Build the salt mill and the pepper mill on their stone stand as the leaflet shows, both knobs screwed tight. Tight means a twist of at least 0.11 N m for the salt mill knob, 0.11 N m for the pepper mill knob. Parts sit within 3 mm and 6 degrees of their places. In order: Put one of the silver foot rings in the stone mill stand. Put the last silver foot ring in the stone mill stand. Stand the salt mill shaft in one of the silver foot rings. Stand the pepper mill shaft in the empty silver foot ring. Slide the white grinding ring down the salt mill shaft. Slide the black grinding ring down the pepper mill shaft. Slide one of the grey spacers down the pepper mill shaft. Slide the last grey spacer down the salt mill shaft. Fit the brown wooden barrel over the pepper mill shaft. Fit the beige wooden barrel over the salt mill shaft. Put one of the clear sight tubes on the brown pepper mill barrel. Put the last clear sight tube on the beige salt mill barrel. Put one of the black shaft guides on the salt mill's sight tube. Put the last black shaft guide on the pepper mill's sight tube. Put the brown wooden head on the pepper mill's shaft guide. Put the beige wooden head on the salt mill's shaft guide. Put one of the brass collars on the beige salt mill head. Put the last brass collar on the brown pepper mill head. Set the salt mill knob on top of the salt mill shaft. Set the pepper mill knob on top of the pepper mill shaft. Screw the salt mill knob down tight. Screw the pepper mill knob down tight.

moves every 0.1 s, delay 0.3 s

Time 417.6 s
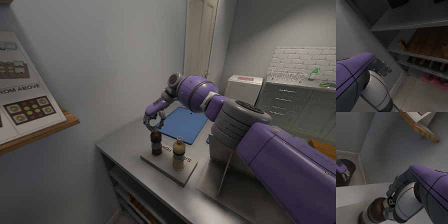C528 R488582363500600500402500480021t515529624i524566625m507565625r490541566e542539306 L446694286501600500539500408096t515512623i521394624m504394625r487393622e451612196 E494529

R500501500500508500500t501511498i499498499m499495499r500500498
R501501500500517500500t501510498r500500497e532504500
R500500500500528500500t501506499i499496499
R500500500500538500500t501506499r500500497
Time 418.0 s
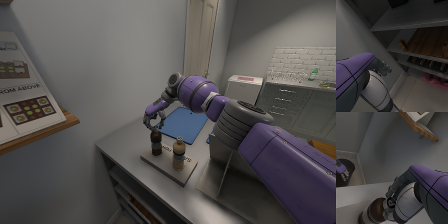C528 R488582363500600500401500485021t515528624i524563625m507565625r490541566e546540307 L446694286501600500539500408096t515512623i521394624m504394625r487393622e451612196 E494529

R500501500500542501500t501508498i499495498m500495498r500500497
R500500499500545501500t501510498e529487496
R499500499500545501500t501512497i499495499m500494498r500500497
R499500500500545501500t502513497i499495499e503493500
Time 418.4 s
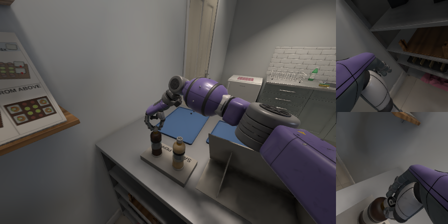C528 R488583364501600500402501521019t515529624i523563625m506564625r490541563e559541306 L446694286501600500539500408096t515512623i521394624m504394625r487393622e451612196 E494529

R499500501500548501500r500501497
R499500501500550500500m500493497
R499500501500555500500r500501498
R499501501500558500500
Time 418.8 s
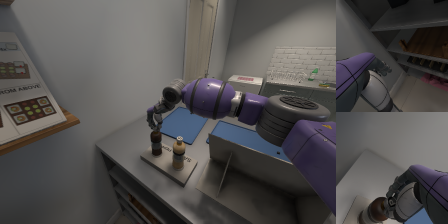C528 R488583364500600500436500577018t514530624i523563625m506564625r490541559e567536305 L446694286501600500539500408096t515512623i521394624m504394625r487393622e451612196 E494529

R500501501500560500500r500501499e445494501
R500500501500559499500
R500500500500554499500e437498492
R500500499499546499500
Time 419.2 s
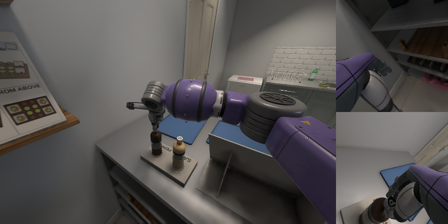C528 R488583364499600500521500598018t514530624i523562625m506564625r490542557e549534307 L446694286500600500539500408096t515512623i521394624m504394625r487393622e451612196 E494529

R501500498499531499500
R501500498500517499500
R501500499500507500500t502510497i500496499m500494498r499501499
R500500500500502500500t501508498i500497499m500495498
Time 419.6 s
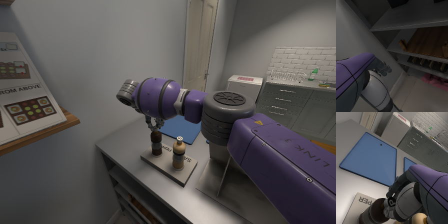C528 R488583364500600500581500559018t514530624i523562625m506564625r490543556e526534303 L446694286501600500539500408096t515512623i521394624m504394625r487393622e451612197 E494529

hold
hold
hold
Rt501505499i500499500m500497499
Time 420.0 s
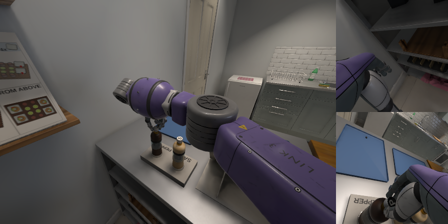C528 R488583364500600500586500550018t514530624i524562625m506564625r489543556e523535302 L446694287501600500539500408096t515512623i521394624m504394625r487393622e451612197 E494529

Rt500501500i500499500m500499500
R500500499500499500500t500499500i500501500m500501500
R499500499500498500500t500498500i500502500m500502500
R499501499500495500500t500498500i500503500m500502500
R500501499500488500500t500497500i500503500m500503500
R501500500500473500500t500496500i500504500m500503500r500499502
